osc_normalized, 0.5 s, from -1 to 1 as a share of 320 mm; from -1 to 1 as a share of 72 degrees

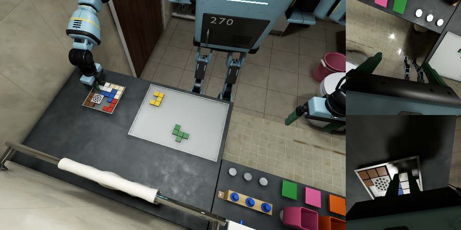R 370 -602 29, 0 -1 -100, -99 10 0, 24. L 508 271 252, 0 0 -100, 0 -100 0, 110. Base. Camera 824 -93 803, -43 -12 -90, -21 98 -2

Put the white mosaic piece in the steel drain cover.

[0.002, 0.002, -0.007, 0.000, 0.000, -0.007, 0.30, 0.000, 0.000, 0.000, 0.000, 0.000, 0.000, -1.00, 0.000, 0.000, 0.000]
